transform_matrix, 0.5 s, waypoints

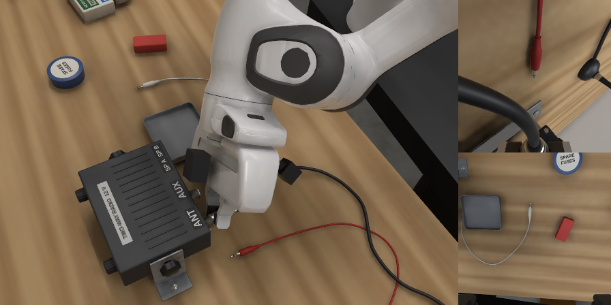R 608 -322 288, 10 9 -99, 9 -99 -9, 80. L 602 22 59, 41 59 -70, -7 78 62, 17. Camera 714 293 619, -24 -52 -82, -92 38 3
right matrix: 0.991 0.091 0.095 0.608 0.082 -0.992 0.095 -0.322 0.103 -0.086 -0.991 0.288; gripper: 0.080
left matrix: -0.910 -0.067 0.408 0.602 0.205 0.783 0.587 0.022 -0.359 0.618 -0.699 0.059; gripper: 0.017

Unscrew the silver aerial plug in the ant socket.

right matrix: 0.991 0.091 0.095 0.608 0.082 -0.992 0.094 -0.322 0.103 -0.086 -0.991 0.287
left matrix: -0.891 -0.084 0.446 0.602 -0.075 0.996 0.036 0.025 -0.448 -0.001 -0.894 0.057; gripper: 0.000
